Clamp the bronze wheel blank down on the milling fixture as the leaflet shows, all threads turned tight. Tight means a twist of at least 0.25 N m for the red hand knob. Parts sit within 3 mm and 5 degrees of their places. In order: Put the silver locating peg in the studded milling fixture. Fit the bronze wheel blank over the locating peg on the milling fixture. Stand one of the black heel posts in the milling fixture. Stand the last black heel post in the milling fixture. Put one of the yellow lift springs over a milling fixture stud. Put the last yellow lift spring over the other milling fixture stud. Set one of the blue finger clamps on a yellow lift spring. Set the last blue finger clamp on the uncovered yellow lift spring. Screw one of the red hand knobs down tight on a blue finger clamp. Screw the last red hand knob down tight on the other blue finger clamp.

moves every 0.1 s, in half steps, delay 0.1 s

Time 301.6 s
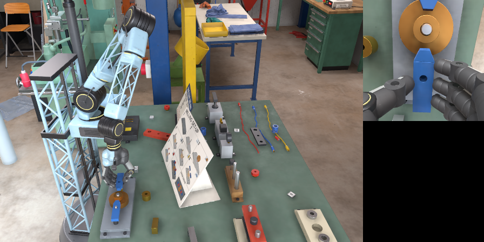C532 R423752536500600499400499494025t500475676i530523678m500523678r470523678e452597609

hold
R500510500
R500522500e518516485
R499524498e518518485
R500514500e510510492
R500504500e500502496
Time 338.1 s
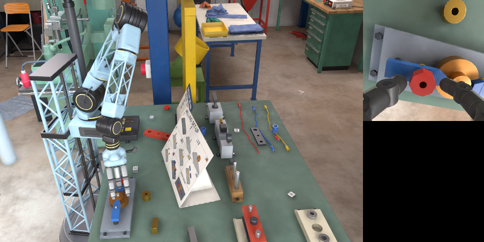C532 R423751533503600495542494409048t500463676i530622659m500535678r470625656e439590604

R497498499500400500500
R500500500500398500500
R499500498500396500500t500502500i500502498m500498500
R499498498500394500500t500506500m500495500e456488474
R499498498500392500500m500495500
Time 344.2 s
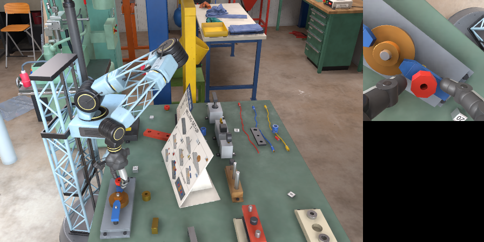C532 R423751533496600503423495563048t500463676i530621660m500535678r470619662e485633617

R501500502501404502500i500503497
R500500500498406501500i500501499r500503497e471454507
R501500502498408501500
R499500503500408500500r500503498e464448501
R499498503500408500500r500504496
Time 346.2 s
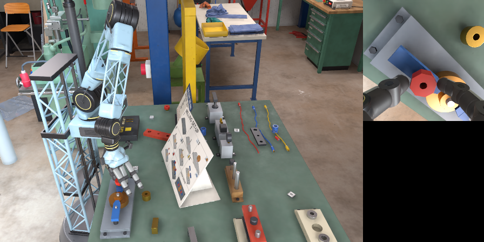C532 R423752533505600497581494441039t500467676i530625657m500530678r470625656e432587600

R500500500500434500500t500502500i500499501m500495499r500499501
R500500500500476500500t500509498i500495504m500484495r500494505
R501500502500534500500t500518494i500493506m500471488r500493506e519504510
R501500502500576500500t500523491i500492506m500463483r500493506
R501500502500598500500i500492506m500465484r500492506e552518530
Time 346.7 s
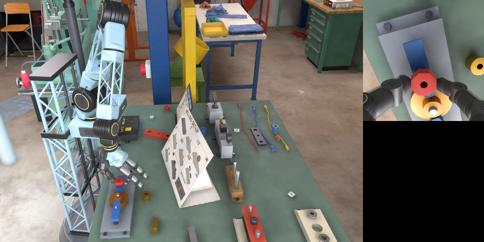C532 R423752533505600498588494453032t500471675i530618662m500527677r470619662e432587599

R501498502500602500500t500524491i500492506m500463484r500492506
R501498502499602498500i500492505r500492506e563526536
R503498501499600498500i500492505r500492505
R503498501500598500500i500492505r500492505
R502500499500596500500i500492505r500492505
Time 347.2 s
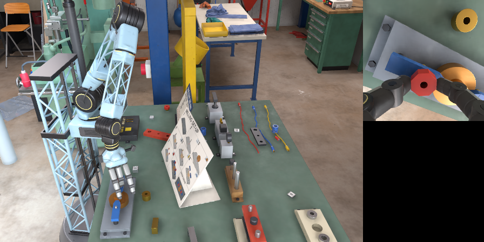C532 R423752533502600495529494405032t500471675i530608669m500526678r470608670e447594607

R504500499500596500500i500492505r500492505e574548537
R504498499500596500500i500492504m500464484
R504498499500596500500
R503500497500594500500e570558527
R503500497500592500500i500497501
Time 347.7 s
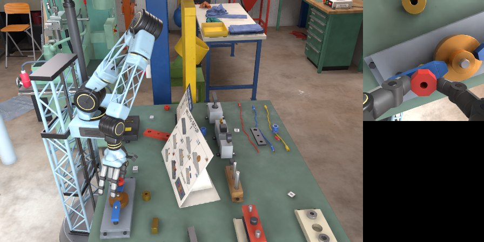C532 R423752534497600496442495418032t500471675i530596676m500526677r470599675e464606615

R503498497500592500500
R502498495500592500500e555560516
R502498495500594500500
R502500495498594501500e550562507
R500500494500594500500
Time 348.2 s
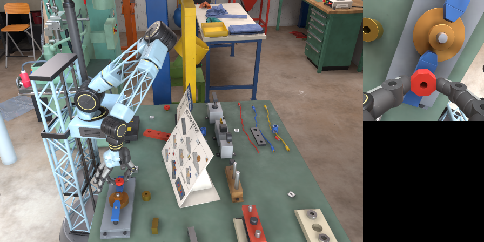C532 R424752534494600499403494477032t500471675i530594676m500526678r470599675e477621619

R500498494500594500500e540558498
R500500494500596500500
R498498494500596500500e532554494
R498498494500596500500
R496500495500592500500
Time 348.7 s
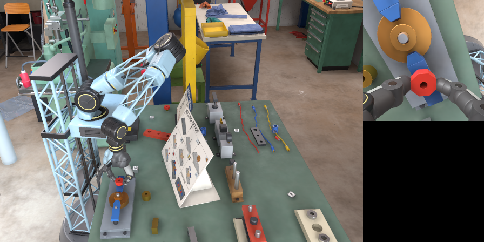C532 R424752534495600503417494555032t500471675i530594676m500526678r470599675e486634618

R497500497500586500500e518536487
R497500497500570500500
R497500499500554500500e512526493
R497498499500534500500
hold
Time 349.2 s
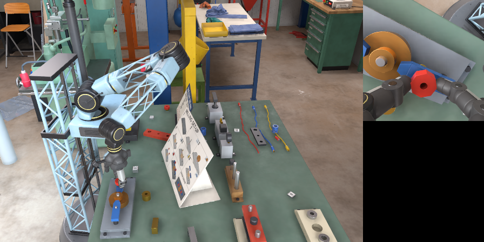C532 R424752533497600505462494592032t500471675i530594676m500526678r470599675e489641616

hold
hold
Re494488496
Re485472495
Re476456492
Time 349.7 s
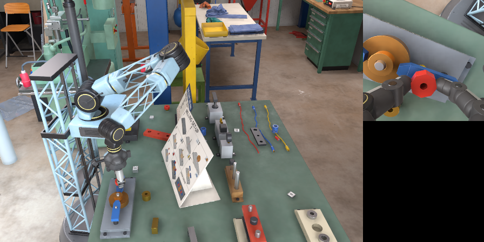C532 R424752533497600506464494593032t500471675i530594676m500527678r470599675e488638616

R497500499e473454491
Re471454492
Re471456492
Re471458492
Re473460491
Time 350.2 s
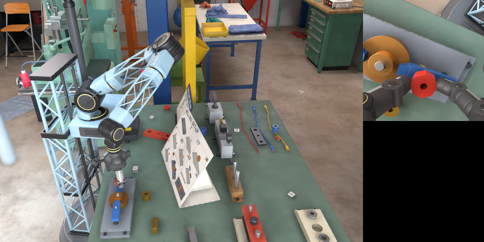C532 R424752533498600506464494593032t500471675i530594676m500527678r470599675e481626614

Re471462492
R499498498t500514495m500478492e476468492
Rt500502499m500496499e485480495
R499496498t500499500m500500501
R500494500m500499500
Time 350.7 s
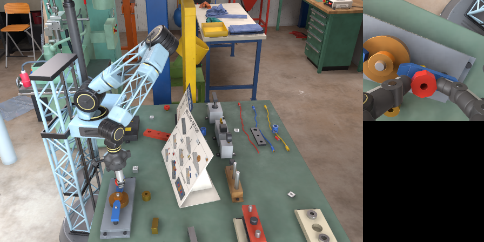C532 R423751533497600506464494593035t500470675i530594676m500529678r470599675e476620612

R501486502t500499500m500500499
R503466503t500499500
R512452515500494500500t500496500m500503499
R536454540499482498500t500493500i500514493m500507500r500512493
R557466566499470498500i500517491r500515491e482468605
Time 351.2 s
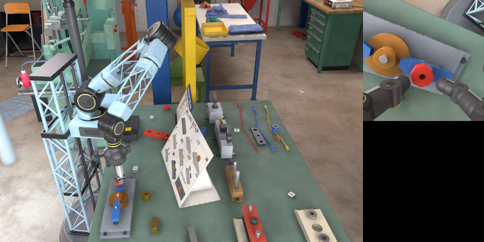C532 R426744536498600505461494592042t500466675i530597675m500532678r470601674e473614621

R563474581500466500500i500517490r500514491
R558478585500466500500i500516489r500510493
R551482584501466497500i500514490r500506495
R547484585501466497500i500510492
R545486586502466499500i500505495r500505496
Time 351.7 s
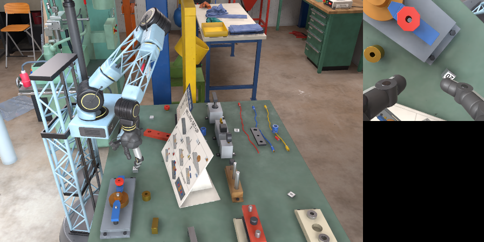C532 R440738557498600504435496576050t500462675i530622660m500536678r470615665e465607649

R541488587502466499500r500506495e432462585
R539490588502466499500i500502498r500505496e402436563
R536492589501466497500r500505496e378418539
R536492589501464497500r500505496e370418523
R534494592502464499500r500505496e371428508
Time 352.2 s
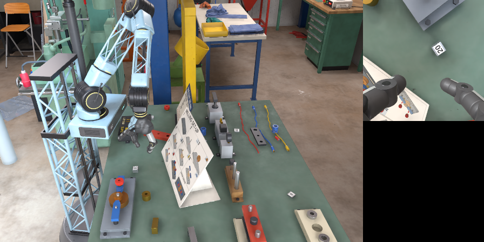C532 R451735581497600503414496551050t500462675i530625657m500536678r470622660e440592664

R533494592502462499500e374436494
R531496595502462499500r500502498e382442482
R529498596499464498500r500502498e399452480
R527500595499464498500e422470497
R528500596502464499500r500503497e443484513
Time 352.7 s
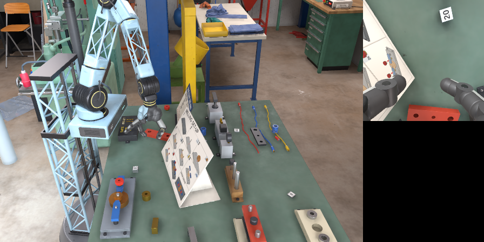C532 R458735604497600501402497520050t500462675i530625657m500536678r470623659e414579663

R527500601502464499500
R527502607502462499500
R526504614502462499500
R525506619502464499500
R523506619500466500500
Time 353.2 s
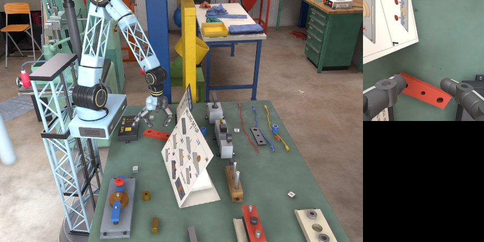C532 R464736629496600500400496492050t500462675i530625657m500536678r470622659e403579672

R521508618500468500500
R519510619502470499500
R519512619503474501500
R517512620503478501500
R518514621501480502500
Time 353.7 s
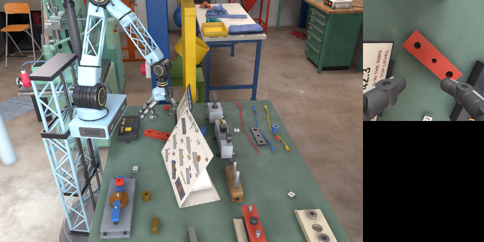C532 R469738662495600498406495466050t500462675i530625657m500536678r470622659e397583684

R515518620500482500500
R514520617500484500500
R512522611503486501500
R512526594503490501500
R509530565502494499500
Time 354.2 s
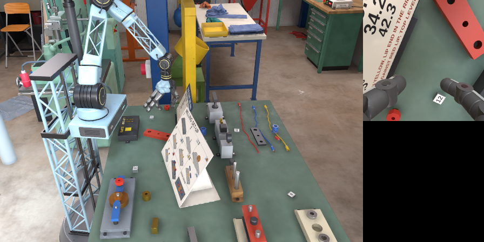C532 R472743687495600497411494455050t500462675i530625657m500536678r470622659e395591698

R506528538502496499500
R504516516
hold
hold
R499500498
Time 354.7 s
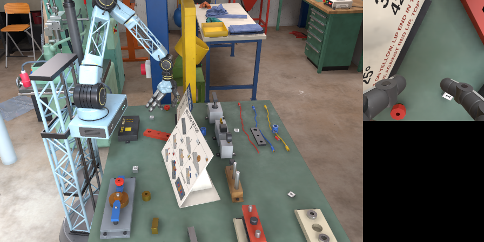C532 R472747692495600497412494454050t500462675i530625657m500536678r470622659e397593701

hold
B495500500
B484500500
B468500500
B454500500
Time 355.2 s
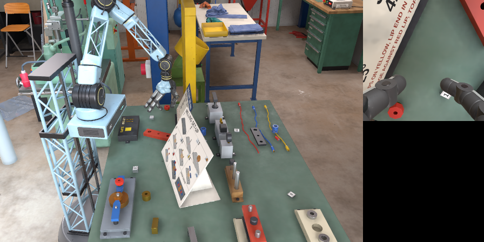C532 R467747693495600497412494454050t500462675i530625657m500536678r470622659e391593702

B443500500
B437500500
B435500500
B438500500
B444500500
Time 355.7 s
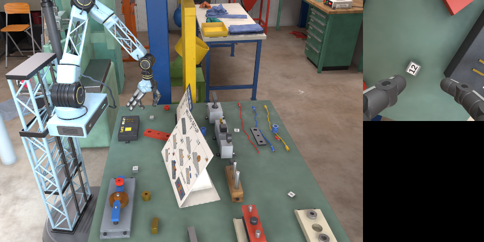C532 R434747697495600497412495454050t500462675i530625657m500536678r470622659e361593706

B455500501
B468500501
B484500500
hold
hold
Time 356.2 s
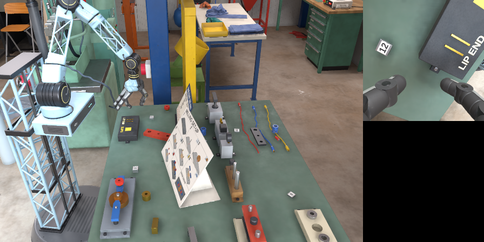C532 R423747699496600497412495454050t500462675i530625657m500536678r470622659e347593708

hold
hold
hold
hold
R517498511500492500500
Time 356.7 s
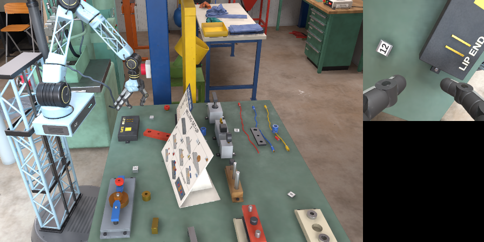C532 R423747699495600497412494454050t500462675i530625657m500536678r470622659e348593708

R536496523500482500500
R558494536500470500500
R570490544499460498500
R581488551501448497500
R586488553502440499500
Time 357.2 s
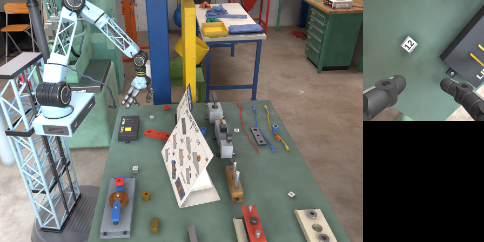C532 R437745708497600496428495431050t500462675i530625657m500536678r470622659e355597711

R588494553500436500500
R586500553500436500500
R582512555500438500500
R584522554502440499500
R576534550502448499500
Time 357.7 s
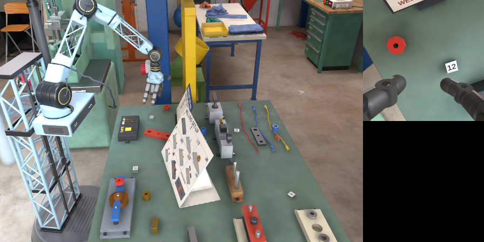C532 R459747722498600494475494403050t500462675i530625657m500536678r470622659e370605715

R563538543501458497500
R541540530501474497500
R522536518501486497500e522528518
R508522505
hold
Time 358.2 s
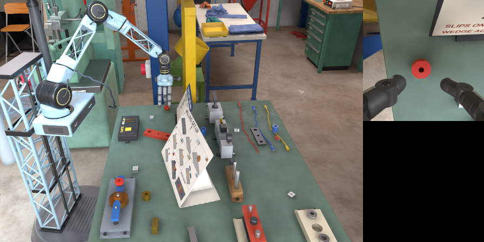C532 R468755728499600494497494400050t500462675i530625657m500536678r470622659e379614719

R499500498500500500500
hold
hold
R500524500500494500500
R502548499500488500500t500501500m500499500r500502498
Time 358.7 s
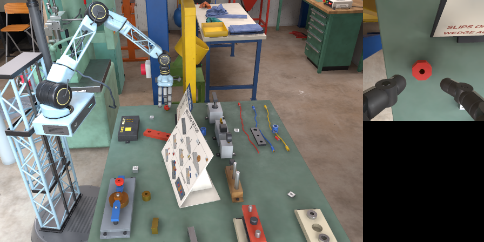C532 R468757728500600494498494400050t500462675i530625657m500536678r470622659e380614719

R502558499500488500500t500504500m500496500
R502546499
R499530498t500504500m500496500r500503497
R500522500t500504500m500496500
Rt500504500m500496500
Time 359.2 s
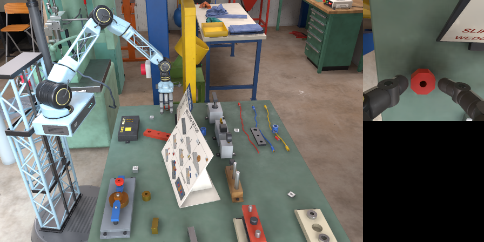C532 R469767728500600494503494400041t500466675i530625657m500531678r470621660e385620721

R500504500t500504500m500496500
Rt500504500m500496500
R499500498t500500501m500499500
R499496498t500505499i500497503m500492498r500502498
R499492498t500510497i500495505m500483495r500499501
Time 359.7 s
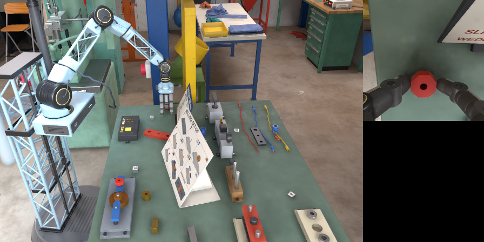C532 R469768728500600494503494400035t500469676i530623658m500528678r470620661e385620721

R500476500t500514495i500493506m500478492r500495504
R500462500i500492506m500480493r500493505
R500454500t500515496i500492506m500479493r500492506
R499460498i500492506r500492505
R500474500i500492505r500492505
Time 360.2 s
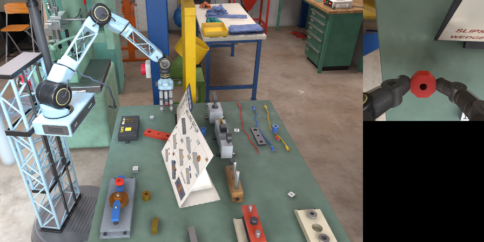C532 R469760728500600494503494400033t500470675i530613666m500527677r470611668e382615719

Ri500492505
Ri500492505r500493504
Ri500492505r500493504
Ri500492505
R497488491500498500500
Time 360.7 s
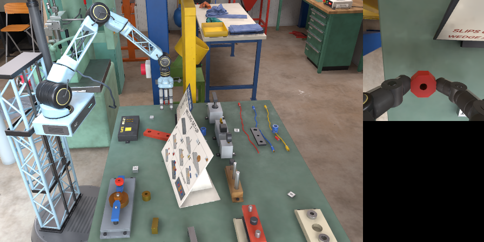C532 R469758728500600494503494400033t500470676i530601674m500527678r470601674e381615718

R494472479500492500500r500497501
R489454453502484499500
R485448426503476501500
R481448403501472502500i500500499r500497501
R477452393501468502500e486440428
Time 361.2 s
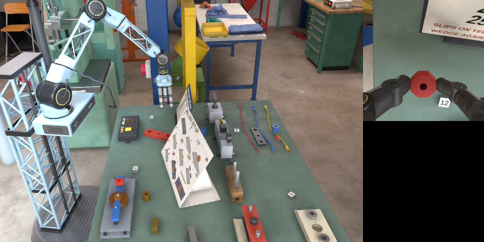C532 R466748712501600495521495402033t500470676i530597675m500527678r470596676e379603707

R473458388501468502500
R474462386501466502500i500497501
R476466383499464503500
R476470383499462503500
R473474382499462503500
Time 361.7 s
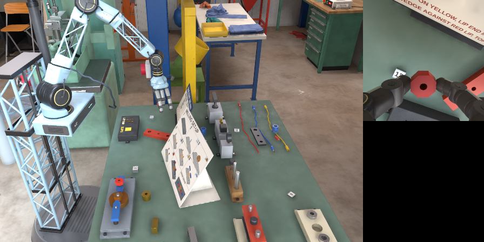C532 R459739684501600496550496414033t500470676i530595676m500527678r470595676e376590687

R475476381501460502500
R475478381501458502500
R473480382501456502500
R473482382499454503500
R475484381499452503500
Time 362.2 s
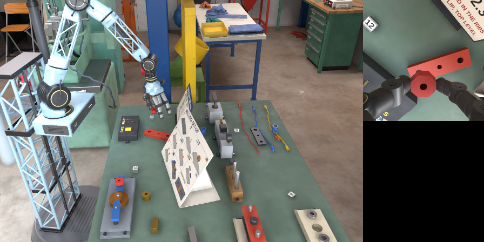C532 R453734658501600498576498435033t500470676i530595676m500527678r470595676e373581666

R475488381499452503500
R474488379501450502500e491488441
R474490379501450502500
R474492379500448500500
R474494379498448501500
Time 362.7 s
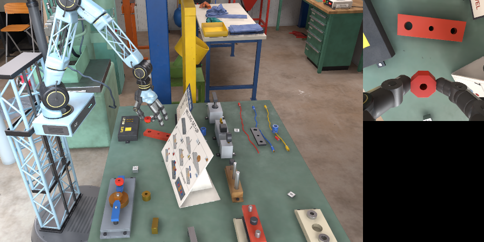C532 R447732628501600500596499474033t500470676i530595676m500527678r470595676e370578650

R476494379498446501500
R477496381501448502500
R477500381501448502500
R476500379500448500500
R476500379499448498500
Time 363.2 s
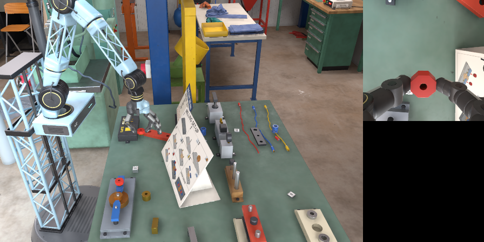C532 R441731595501600501597499524033t500470676i530595676m500527678r470595676e371577636

R476502379500450500500
R477504381500450500500
R479506380498452501500
R477508381499454498500e523516447
R479508380499456498500
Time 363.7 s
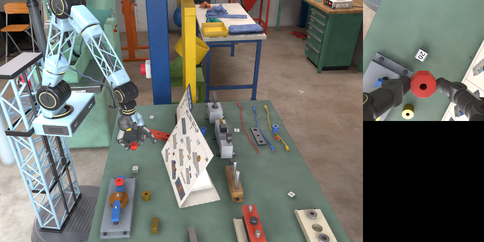C532 R435732565501600503579498561033t500470676i530595676m500527678r470595676e376580622

R479510380500458500500
R479510380500458500500
R479512380499460498500
R479514380499462498500
R479516382499464498500
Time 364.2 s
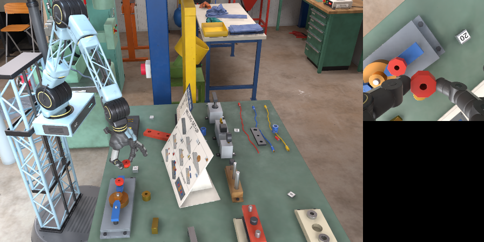C532 R430735538501600504556496583033t500470676i530595676m500527678r470595676e380587604

R481518381499466498500
R483520380499466498500e516540422
R483520385499468498500e514542424
R485522392499470498500
R489524412499476498500
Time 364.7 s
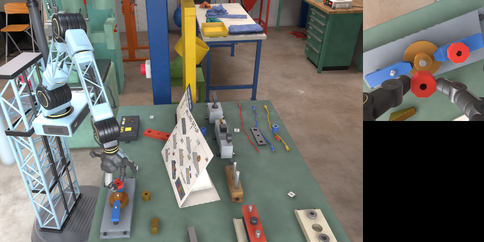C532 R426740509501600505530495595033t500470676i530595676m500527678r470595676e384597584

R493528441499484498500
R496524472
R499512492498498501500
hold
hold
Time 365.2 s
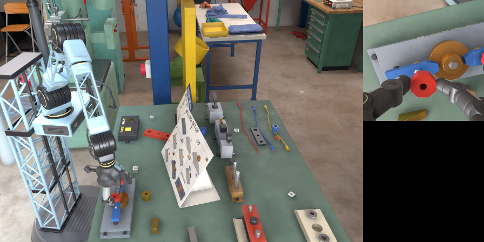C532 R425745501500600505523495597033t500470676i530595676m500527678r470595676e384601577

hold
R499512492499500498500
R500524483
R499526485499500498500
R500516494
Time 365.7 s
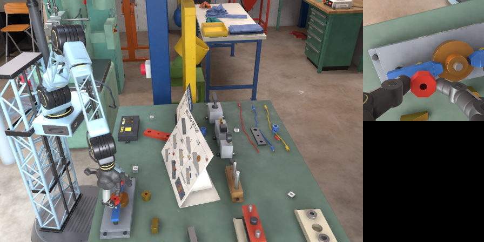C532 R425748499501600505523495597033t500470676i530595676m500527678r470595676e385604574

R500508500
R500508500
R500510500
R500506500500508500500
R498502501500542500500
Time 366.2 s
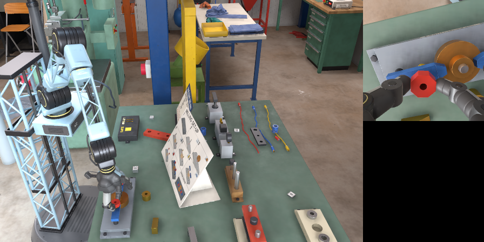C532 R425751499502600505526495596033t500470676i530595676m500527678r470595676e386604574

R500500500500582500500e528502524
R499500503500604500500
R499500503500610500500
R499500503500608500500e538506533
R501500502499606498500
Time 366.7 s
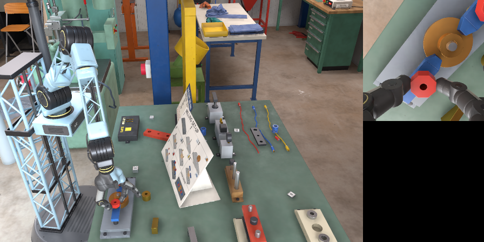C532 R425751499504600502588495548033t500471676i530595676m500527678r470595676e393605580

R501500502499604498500
R499500503501604497500e543512535
R501500502502604499500
R501500502500602500500
R501500502500600500500
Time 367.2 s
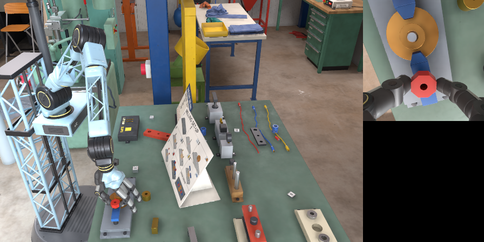C532 R425751499505600497588494453033t500471676i530595676m500527678r470595676e404608589

R501500502500600500500
R501500502500598500500e550526537
R501500502499596498500
R501500502499596498500e550534537
R501500502499596498500
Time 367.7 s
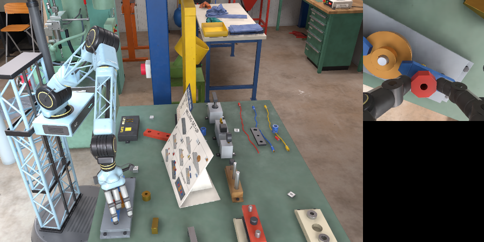C532 R425751499502600494531494405033t500471676i530595676m500527678r470595676e415615597

R501500502500594500500
R501500502500594500500e547542529
R501498502500592500500
R501498502500592500500
R501500502500592500500e541548519
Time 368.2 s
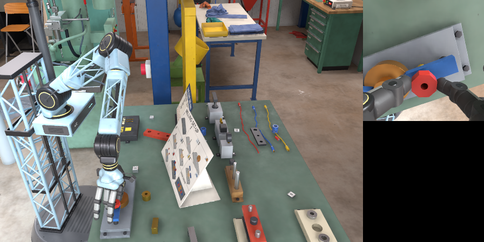C532 R425751499497600495445494416033t500471676i530595676m500528678r470595676e426625604

R501500502500592500500
R501498502500592500500
R498498501502592499500e531548508
R501498502502592499500
R501500502500592500500
